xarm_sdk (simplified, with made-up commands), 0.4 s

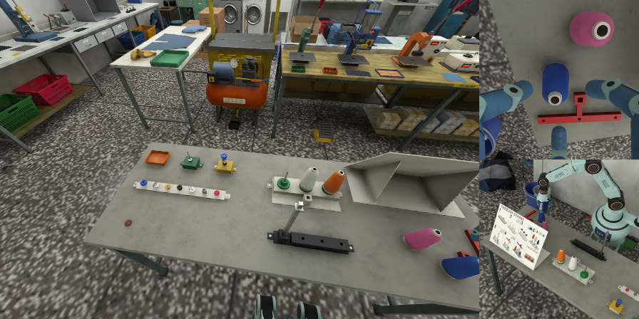R 271 -427 966, 1 1 -100, 77 -64 1, 62, tips 0 -39 146, 34 19 146, -33 19 147. Base. Camera 51 222 1483, 65 10 -76, 15 -99 0
arm.set_servo_cartesian([271.0, -427.3, 966.0, 179.6, -0.8, 50.6])
arm.set_gripper_position(369)
arm.move_thumb(0.0, -38.8, 146.1)
arm.move_index(34.0, 19.3, 146.1)
arm.move_middle(-33.4, 19.2, 146.6)
base.move(0.0, 0.0, 0.0)

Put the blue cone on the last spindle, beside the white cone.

arm.set_servo_cartesian([260.0, -448.2, 950.5, 179.5, -0.4, 50.5])
arm.set_gripper_position(367)
arm.move_thumb(0.0, -38.9, 146.1)
arm.move_index(34.2, 19.3, 146.1)
arm.move_middle(-33.3, 20.0, 146.6)
base.move(0.0, -0.2, 0.0)
